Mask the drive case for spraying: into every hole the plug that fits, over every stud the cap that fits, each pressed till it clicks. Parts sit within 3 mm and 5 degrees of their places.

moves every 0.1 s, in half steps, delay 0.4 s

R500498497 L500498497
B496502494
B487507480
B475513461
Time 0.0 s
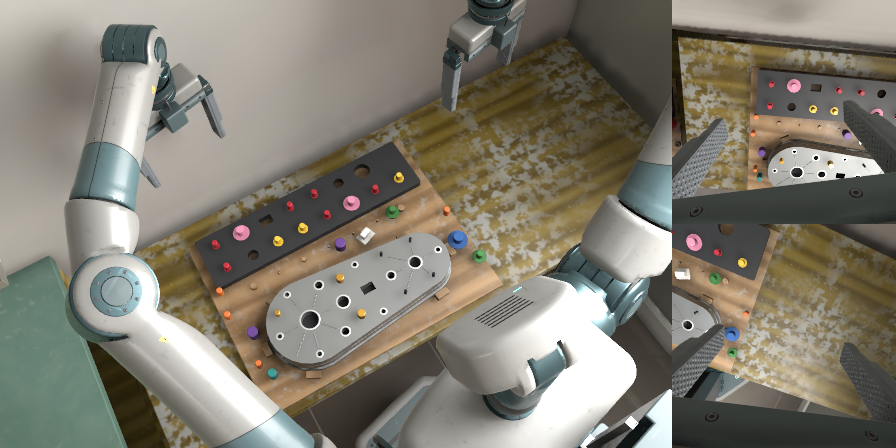C564 R542741437500600500574500568128e622666407 L417740404500600500574500568128e417686320

B466518446
B462521440
B464520443
B471516453
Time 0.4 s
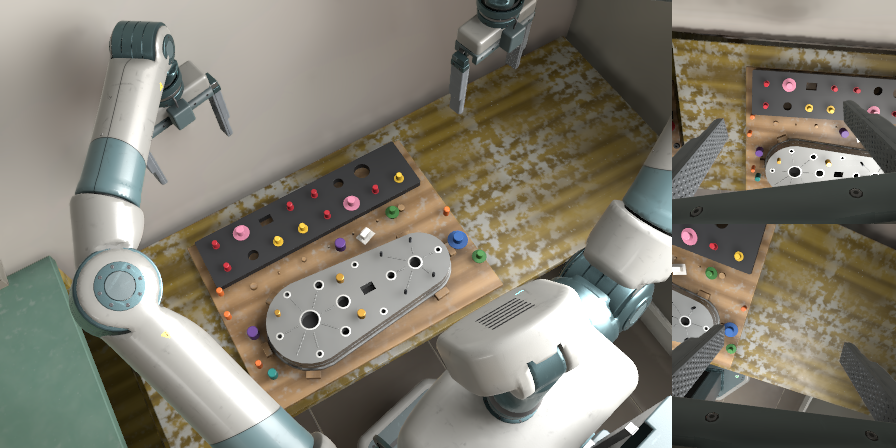C564 R551742433501600499577500563128e630666398 L425741407500600499577500564128e420686321

B482510470
hold
hold
hold
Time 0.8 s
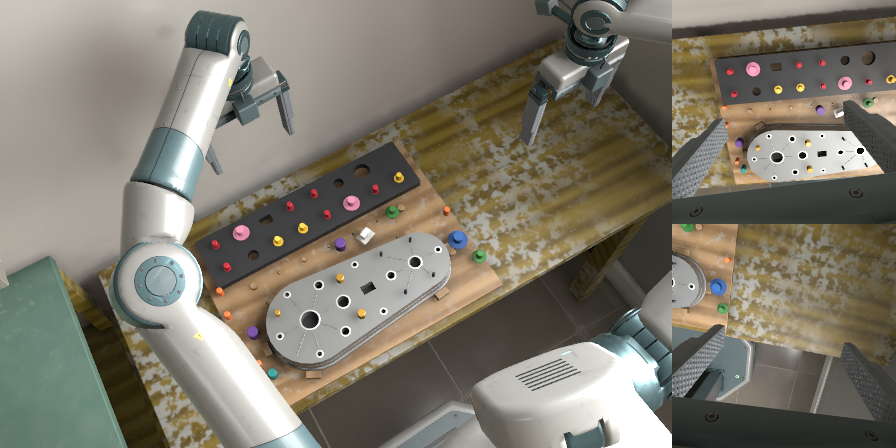C564 R579741411500600500587500550128e650666366 L450739406500600500586500550128e431687325

hold
hold
hold
hold
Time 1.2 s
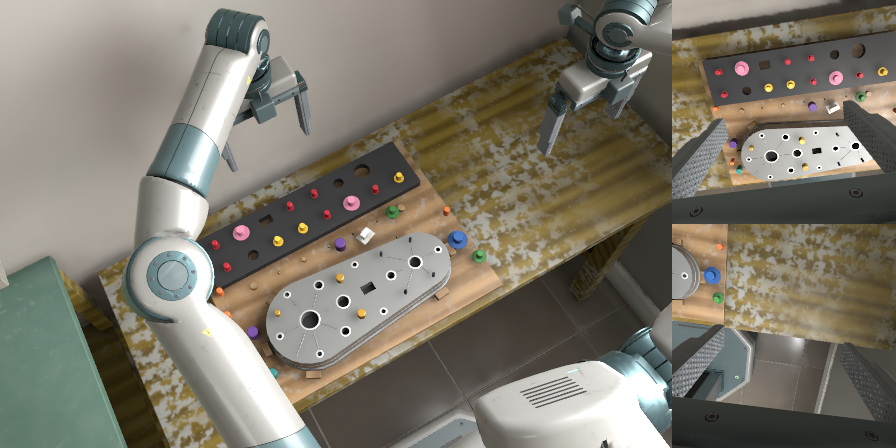C564 R581742411500600499588500548128e652666363 L452741408500600499587500549128e433687326

hold
hold
hold
hold
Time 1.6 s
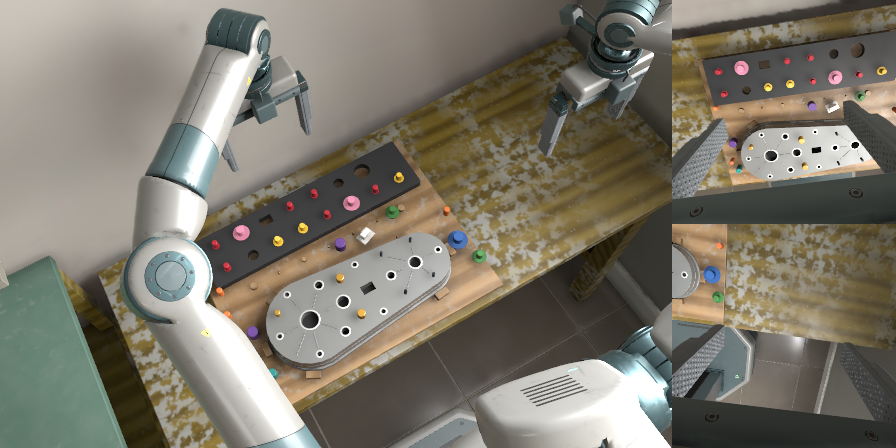C564 R582741410500600500588500548128e652666362 L452740407500600500587500549128e433686325

R488508489500500500460 L501514494500500500460
R475520481500500500460 L504534495500500500460
R456538468500500500460 L507562493500500500460
R440554456500500500460 L509584492500500500460
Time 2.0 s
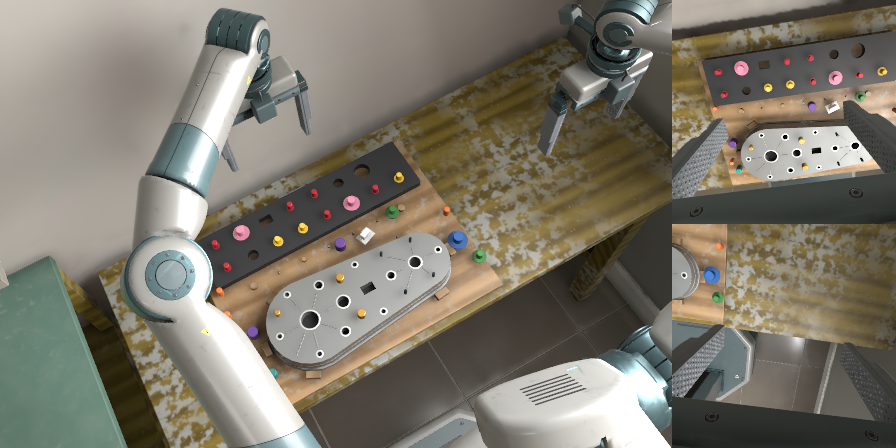C564 R582741410500600500588500548128e652666362 L452740407500600500587500549128e433687325

R430570449500500500460e458504544 L510602490502500499460
R425582445500500500479e454514556 L510614490502500499469
R426592447e451530570 L511620492
R427598448e443528572 L511624492
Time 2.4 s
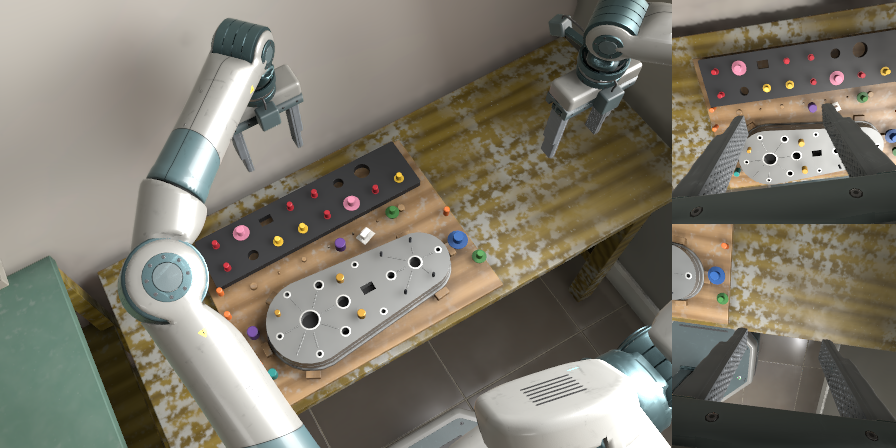C564 R576747406500600500588500548049e648664364 L453748407500600500587501548053e430690325

R431602450e442538577 L510622493
R435606452e438548582 L509622492
R439610455e436560586 L509622492
R444610458e434570587 L509622492
